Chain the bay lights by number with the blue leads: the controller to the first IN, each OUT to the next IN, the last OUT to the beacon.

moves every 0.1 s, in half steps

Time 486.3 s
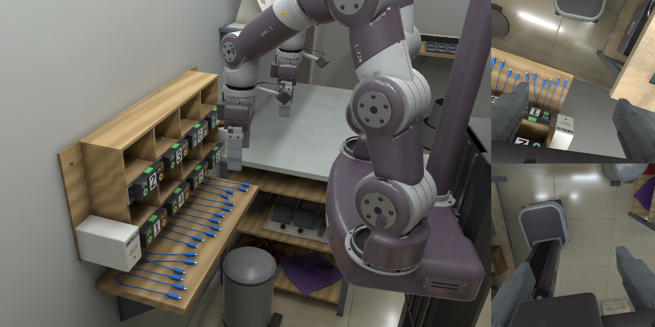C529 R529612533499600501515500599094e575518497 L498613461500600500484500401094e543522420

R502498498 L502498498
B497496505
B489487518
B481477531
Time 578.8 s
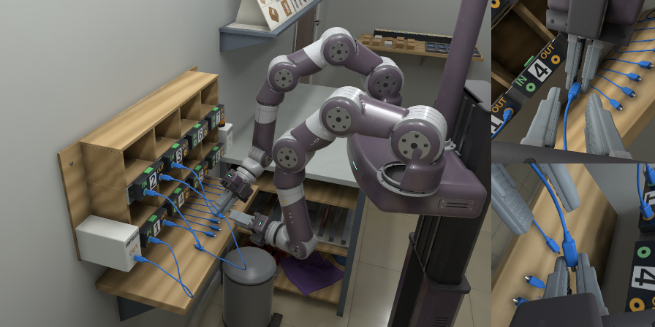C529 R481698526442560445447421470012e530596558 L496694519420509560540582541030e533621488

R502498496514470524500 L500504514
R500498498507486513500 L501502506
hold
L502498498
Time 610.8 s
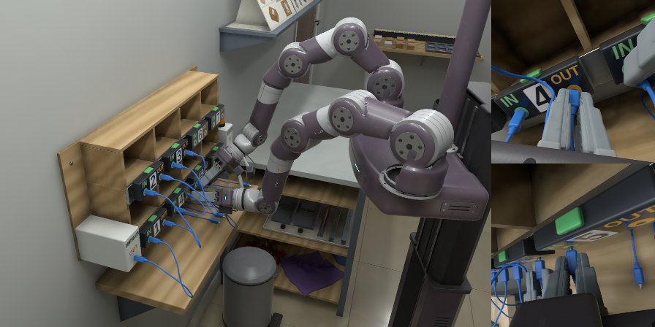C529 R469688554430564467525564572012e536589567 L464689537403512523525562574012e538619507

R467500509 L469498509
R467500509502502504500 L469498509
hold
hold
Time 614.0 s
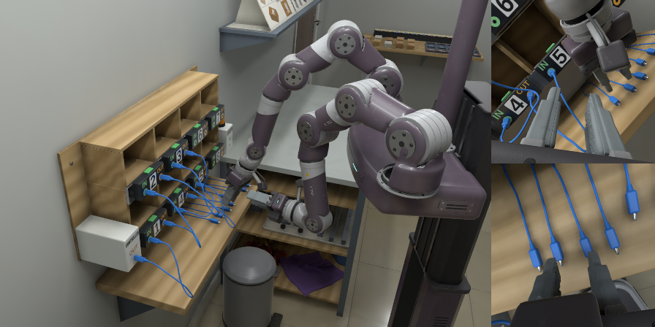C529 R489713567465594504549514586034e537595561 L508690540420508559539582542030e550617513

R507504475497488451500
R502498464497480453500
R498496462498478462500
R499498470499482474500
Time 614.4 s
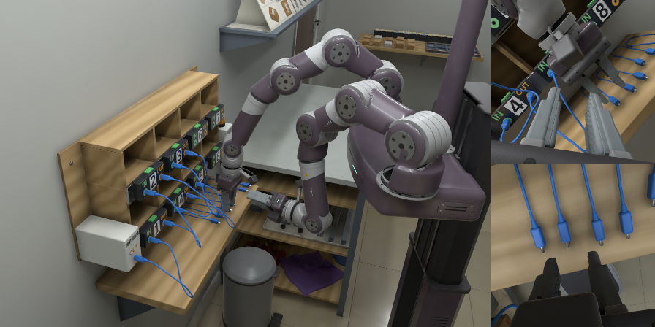C529 R489714560495600500539502592034e531598558 L508690540420508559540582542030e549617513

R500498480500490484500
L502498498
hold
hold
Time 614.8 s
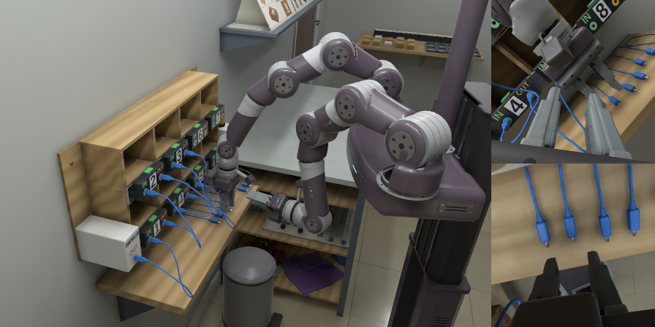C529 R488714558500600500536500593034e529600556 L508690540420508560539582542030e549617513

hold
hold
hold
R502498496
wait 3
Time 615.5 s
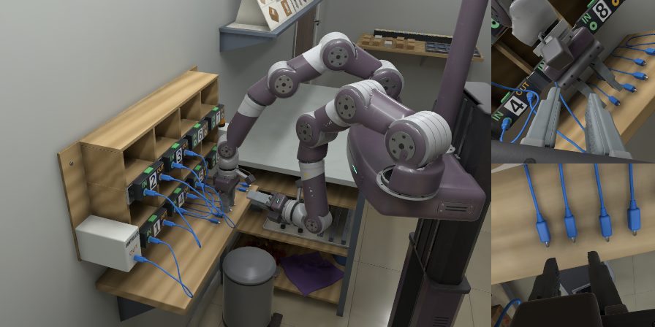C529 R489714558500600500536500593034e529600556 L508690540420508560539582542030e549617513

R496520502500500500487
R492542503
R491550505
R491546505500502502500
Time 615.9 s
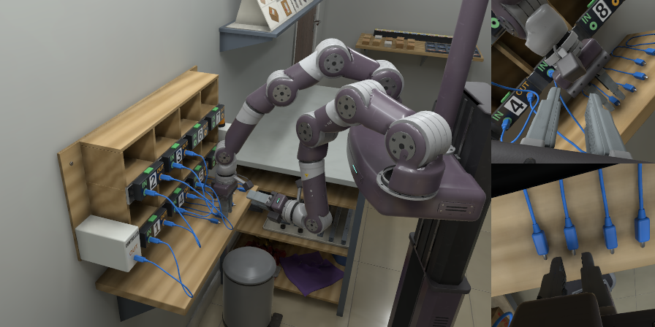C529 R487720559500600500536500593021e528608557 L508690540420508560540582542030e549617513

R494532503
R498516502
hold
hold
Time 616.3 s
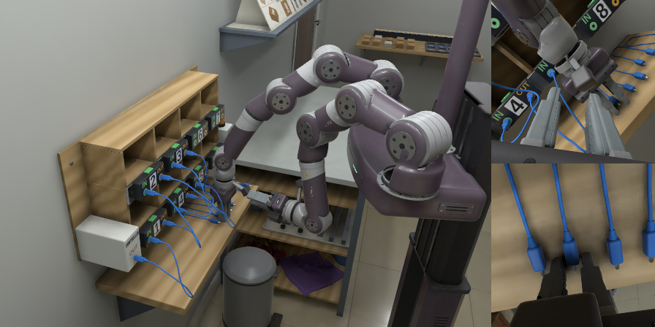C529 R486725559499600500537500593021e528613557 L509690540420508560539582542030e549617513

R502502498500500500479
hold
R502502498
hold
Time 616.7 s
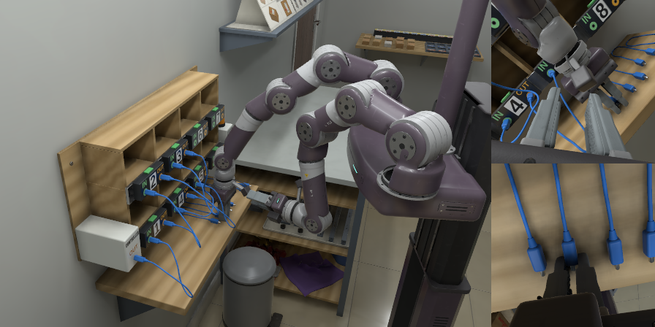C529 R486725559499600500537500593012e528613557 L508690540420508560539582542030e549617513

hold
hold
R504492498
R508480497500498502500
R510458497501486508500
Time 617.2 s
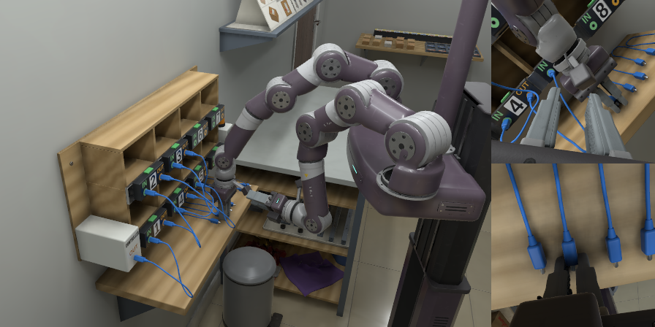C529 R486724559499600500537501593012e528610557 L508690540420508560540582542030e549617513

R512442497502472516500
R512446499507458525500
R510460501511448529500
R504470500512444534500
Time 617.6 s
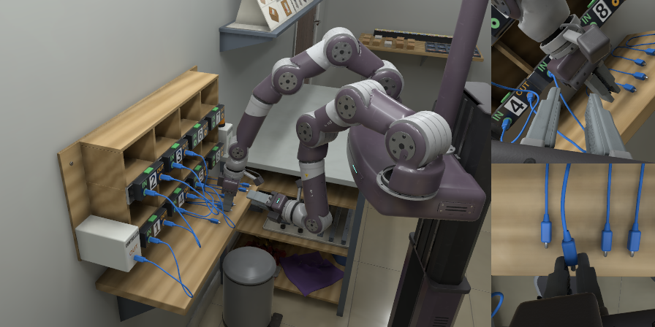C529 R488714560482598502508500600012e533596557 L508690540420508560539582542030e549617513

R501472506522432541500e524472503
R501472510533418546500
R505470511540412542500
R510474505539410530500
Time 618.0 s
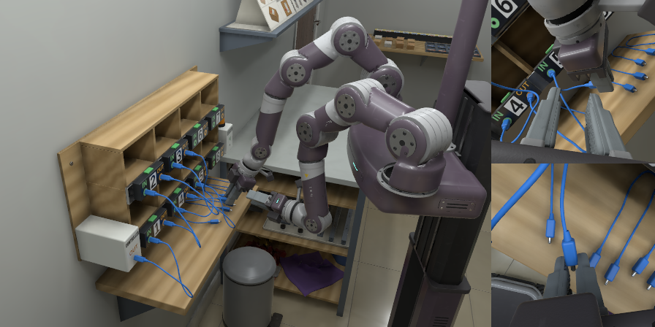C529 R488708561452588502457474586012e538591558 L508690540420508560539582542030e550617512

R510474501532410522500 L502500502
R510474497522408516500 L501502510
R510474497516408518500 L500506520
R512476497514408524500 L499508528
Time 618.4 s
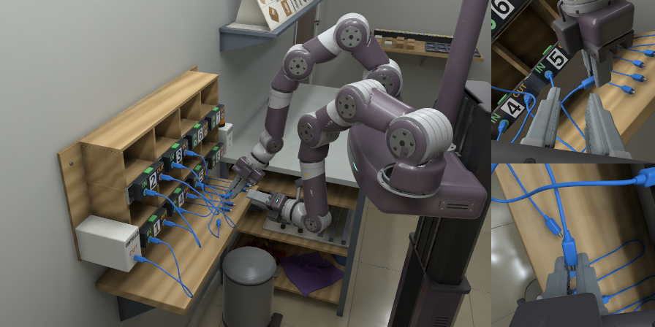C529 R490702562443581483420451535012e541589567 L508691542420508560539582542030e551618514

R511480495513410532500 L498510534
R509484491514414540500 L500510538
R505488490513420546500 L498510536
R503490490511428549500 L498510534
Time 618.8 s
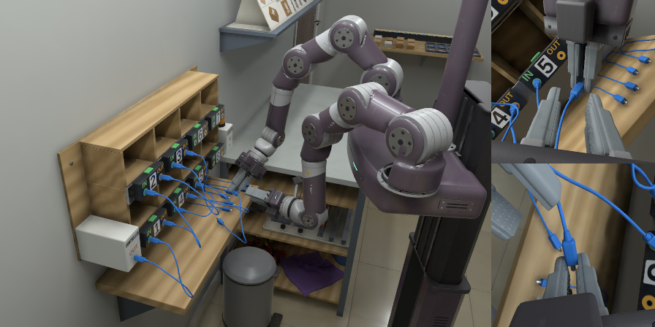C529 R492699561443570458428432484012e543593579 L507693550420508560539582542030e554620516

R501492492507444543500 L499508526498500500500
R501496494507464531500 L502504518
R500496496504482517500 Le501502508
L502498500
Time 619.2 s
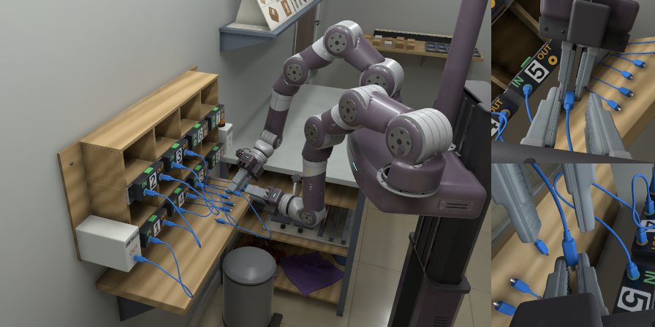C529 R492699560444558440461418458012e544600584 L507695555420508559539582541030e556621518

hold
hold
hold
hold
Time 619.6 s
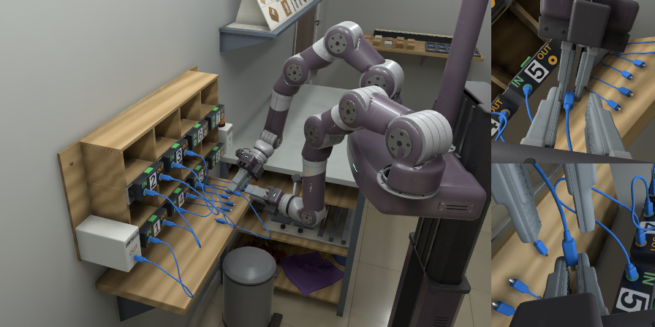C529 R492698560444558440461418458012e544600584 L507695555420508559539582541030e555621518

hold
R502498498 L484504498
L466510500502500500492
L457514503
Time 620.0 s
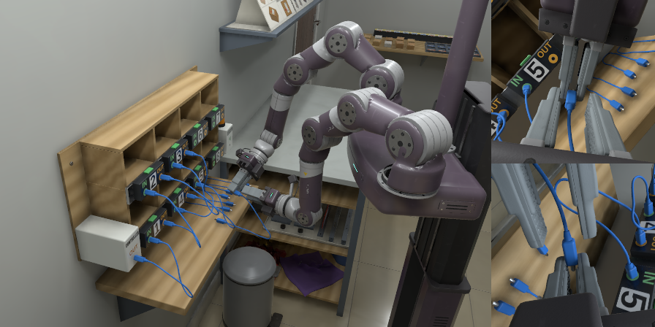C529 R492698560444558440461418458012e544600584 L503696556420508559539582542022e553623517

L462514502
L478508502
L494500501500500500500
L500498500
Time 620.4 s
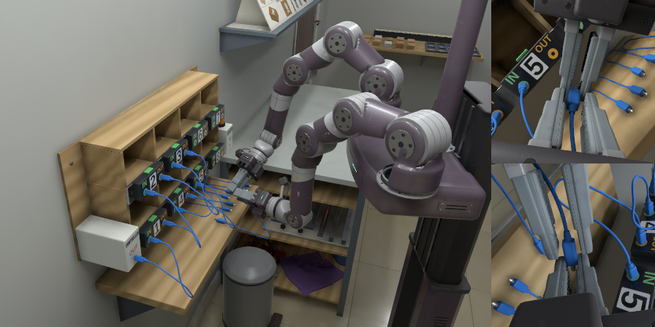C529 R492699560444558440460418458012e544600584 L497698556420508559539582542022e550625514

hold
hold
L500498498500500500478
hold
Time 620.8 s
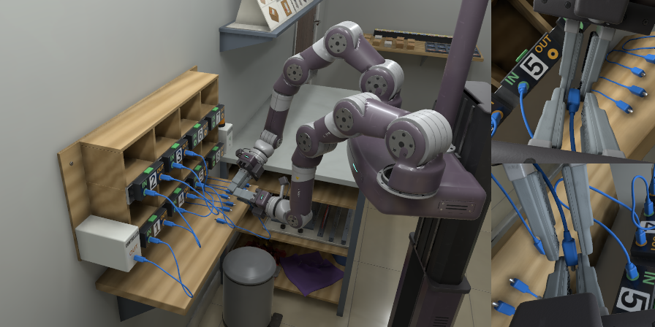C529 R492699560444558440461418458012e544600584 L497698557420508559539582542020e550626514

hold
hold
hold
hold
hold
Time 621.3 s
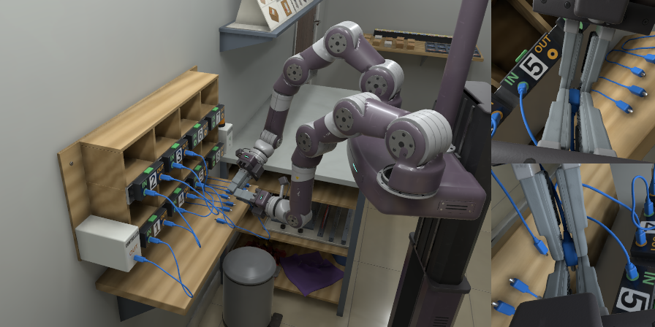C529 R492699560444558440461418458012e544600584 L497698557420508560539582542012e550625514

R502498498500500500516
hold
hold
hold
R502494504
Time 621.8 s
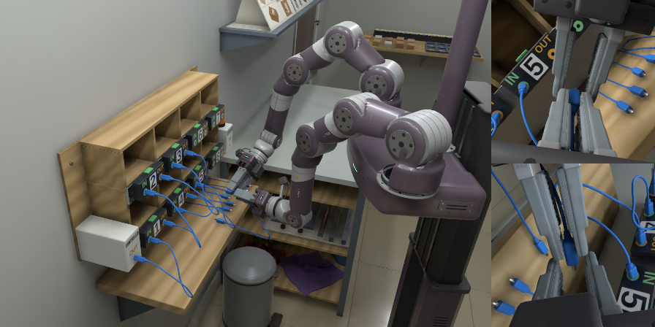C529 R492699560444558440461418458028e544600584 L497698557420508559539582542012e550626514

R500488516502502502500
R501486528504510500500 L499498490504500498500
R502486538501522492500 L494500477509500493500
R503490543495542475500 L483504452516502486500
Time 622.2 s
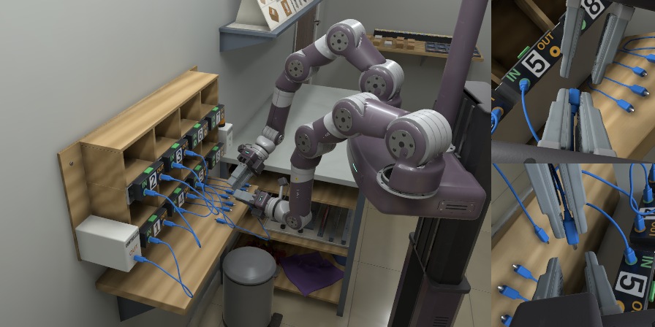C529 R492696566441559446456419460028e546597586 L497699555420508560541580544012e549626513

R508496539486564458500 L468506426525502476500
R509504527479582450500 L460510405531504469500
R507510513473594449500 L457510399534504467500
R505514494471598453500 L457510397534504465500
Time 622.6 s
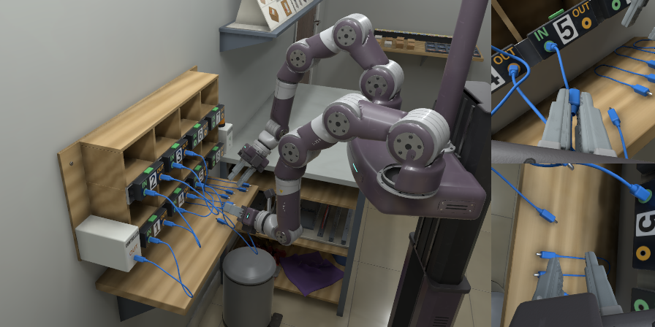C529 R493697573439573470422438508028e545588582 L488701537424511564557559558012e536625498

R505520474468602460500 L458508401534504467500
R502524460467606470500 L467508418527504473500
R501524454468606478500 L476506443518502480500
R501524454469608489500 L487500468511500489500
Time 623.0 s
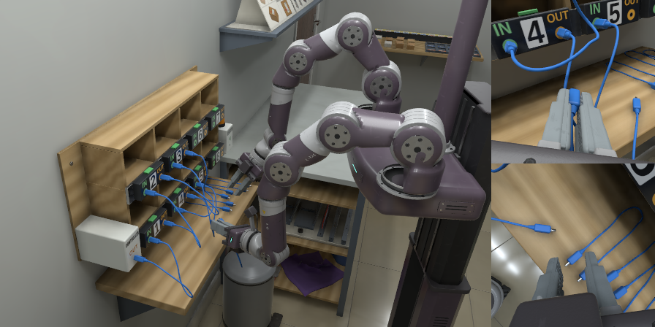C529 R493702565444583495444466576028e541587565 L481703519428513568568533566012e527626479

R501524456470608499500 L497498488
R501524456473608507514
R499522458476610514500
R501522458478608514500
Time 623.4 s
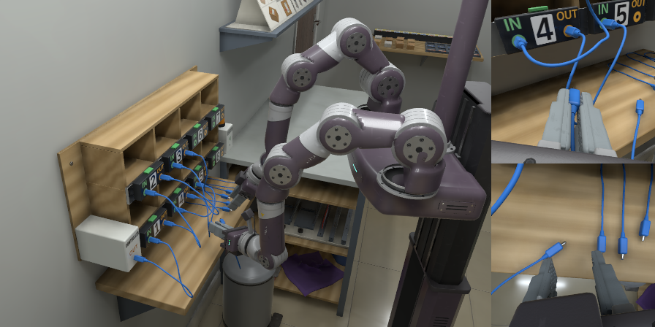C529 R492708555448583521519487597042e538592545 L480703518428513568568531566012e526626477

R504520460483606512500
R506516464489590511500
R509512475495564508500
R507506487498536504500
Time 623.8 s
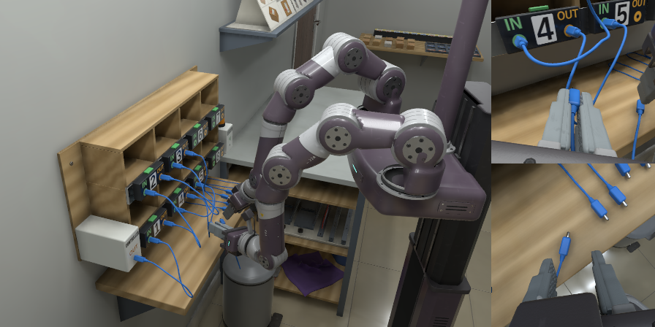C529 R492712547462582543574499567042e534598530 L480703518428513568568531566012e526626477

R504502496500514502500
hold
hold
hold
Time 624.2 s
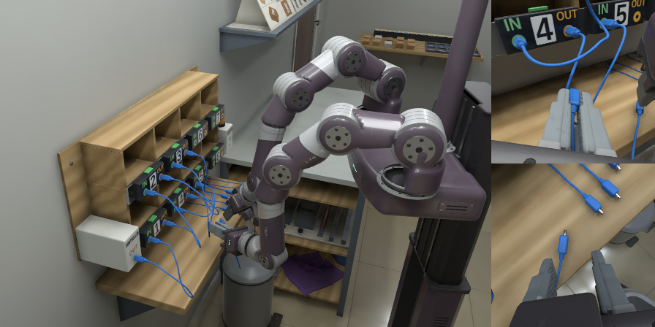C529 R493712547464582545578500562042e534599528 L480703518428513568568531566012e526626477

hold
hold
R502496504 L502498502
hold
L502498502
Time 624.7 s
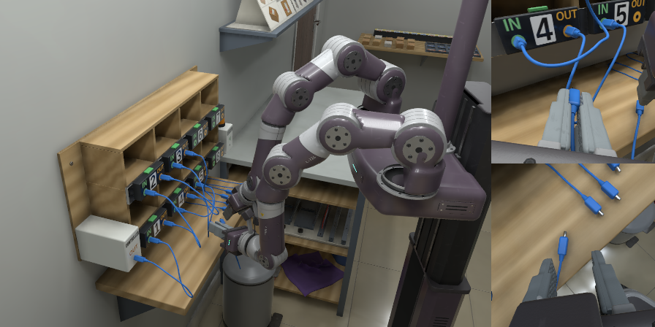C529 R493712547464582545578500562042e534599528 L480703518428513568568531566012e526626477

hold
hold
R487522507500502500486
R472544513500504500500
R464552516500506502500
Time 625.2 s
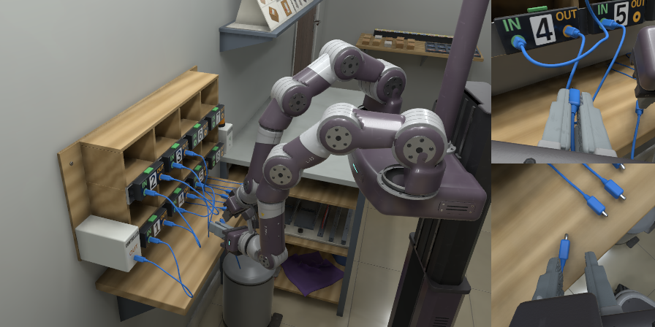C529 R490717549465582545579500561028e532604530 L480703518428513568568531566012e526626477

R466548514500506502500
R479532512
R491512505
R498504502
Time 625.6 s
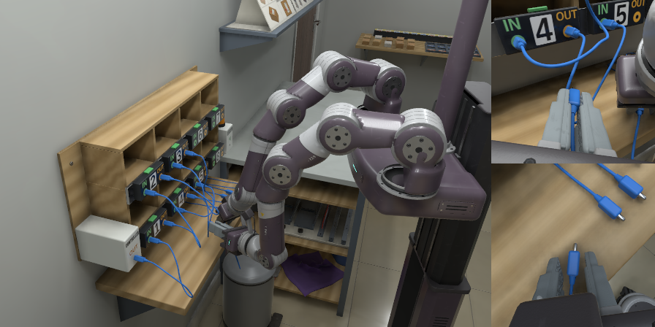C529 R485723551466582546581500559028e530612532 L480703518428513568568531566012e526626477

hold
hold
R498504502500500500473
hold
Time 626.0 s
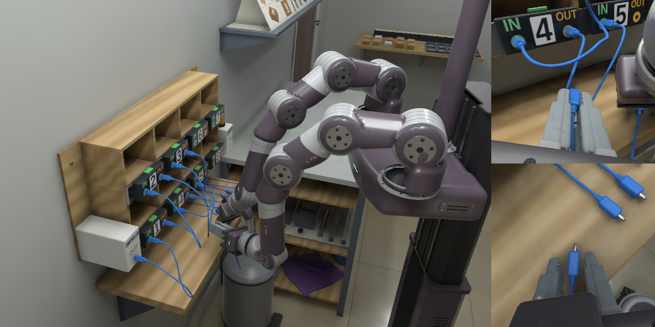C529 R485723551466582546581500559019e530612532 L480703518428513568568531566012e526627477

hold
hold
hold
hold
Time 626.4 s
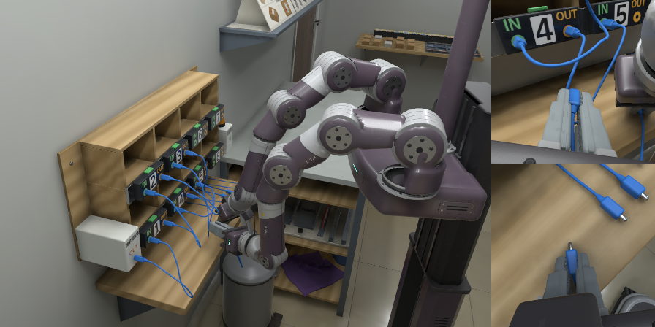C529 R484723551466582546581501559012e530613532 L480703518428513568568531566012e526627477

hold
hold
R504496502 L510498497
R508486503500498500500 L523498494
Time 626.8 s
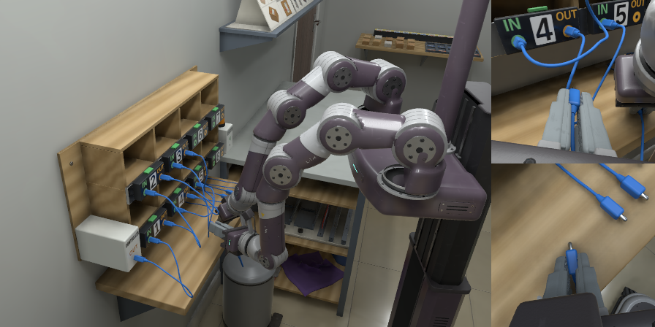C529 R485723551466582546581500559012e530612532 L481703518428513568568531566012e526626477

R509470507504490500500 L541498488
R512456517510482501500 L558494482
R508448535520468502500 L568484485
R502442553528458503500 L569472497
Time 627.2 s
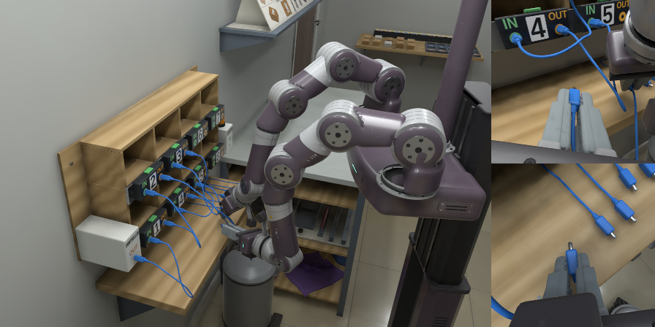C529 R486715555459578547572496570012e532605534 L492702515428513568568531567012e528625477

R495428564525462509500 L557452516500498502500
R493414568517472514500 L543432535496494504500
R493410564502482514500 L529418547491488507500
R494414558489488513500 L521412550489482509500
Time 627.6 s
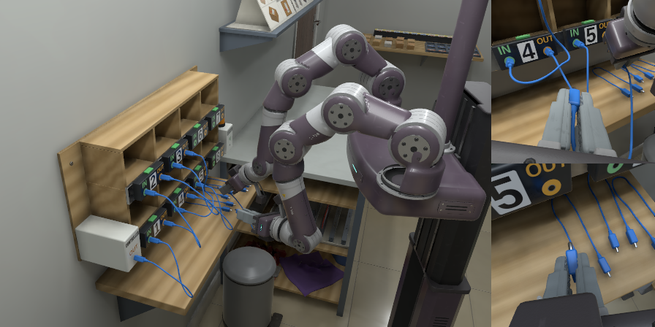C529 R484699568442569544555492583012e535592544 L501689521424514564564534568012e532614491

R498434542477490508500 L517412550487478511500
R500460522473490505500 L517412550487476511500
R500482504469490505500 L517410548487476511500
R499494494467488505500 L513410548487474511500
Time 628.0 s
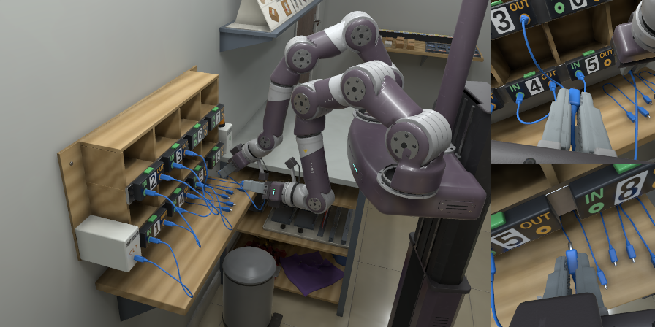C529 R484689574436572526548511587012e541581557 L504670531414515550550546573012e546594512

R497498490467488505500 L499414550487474511500
R497498488467488507500 L480420554487476511500
R499498488467486507500e507502525 L448438551487476509500e514444524
R499496488467486507500e509508543 L420458548487478507500
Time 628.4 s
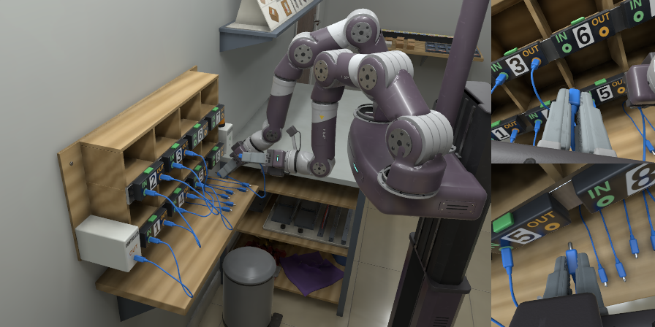C529 R483689573433574506541530586012e544581566 L502656541407513534535555575012e557579520

R499498488467486509500 L405480540489484505500
R499498488467486509500 L404492532494490503500
R499494488467486509500 L425494520
R501494488469488507500 L455496511
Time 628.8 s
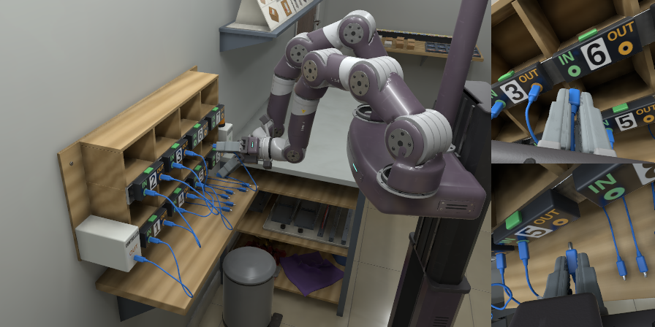C529 R483689571429568479529554579012e543583575 L480652550403511523525562575012e550580519

R503494490477492506500 L481498504
R503494492485494504500
R503496494
hold
